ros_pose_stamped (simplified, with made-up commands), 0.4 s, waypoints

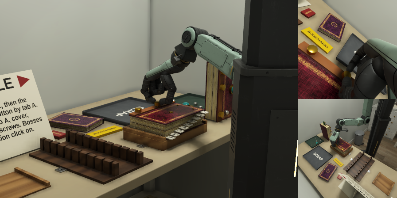R 419 281 92, 0 0 -100, 59 81 0, 5, tips 22 38 128, 24 73 130, 8 53 79, -13 50 71. Base. Camera -1185 340 535, 97 -2 -26, -1 -100 1
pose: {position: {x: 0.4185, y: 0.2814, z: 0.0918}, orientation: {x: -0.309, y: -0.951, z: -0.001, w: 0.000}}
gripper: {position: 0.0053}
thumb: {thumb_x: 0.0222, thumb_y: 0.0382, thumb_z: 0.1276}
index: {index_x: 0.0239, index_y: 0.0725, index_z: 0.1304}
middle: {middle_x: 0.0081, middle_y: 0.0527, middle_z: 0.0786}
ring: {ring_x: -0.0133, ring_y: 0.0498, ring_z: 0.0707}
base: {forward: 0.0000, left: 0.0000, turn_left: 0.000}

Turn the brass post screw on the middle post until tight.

pose: {position: {x: 0.4174, y: 0.2801, z: 0.0900}, orientation: {x: -0.511, y: -0.860, z: -0.002, w: -0.003}}
gripper: {position: 0.0000}
thumb: {thumb_x: 0.0237, thumb_y: 0.0450, thumb_z: 0.1254}
index: {index_x: 0.0249, index_y: 0.0650, index_z: 0.1269}
middle: {middle_x: 0.0081, middle_y: 0.0536, middle_z: 0.0760}
ring: {ring_x: -0.0133, ring_y: 0.0506, ring_z: 0.0684}
base: {forward: 0.0003, left: 0.0000, turn_left: 0.000}
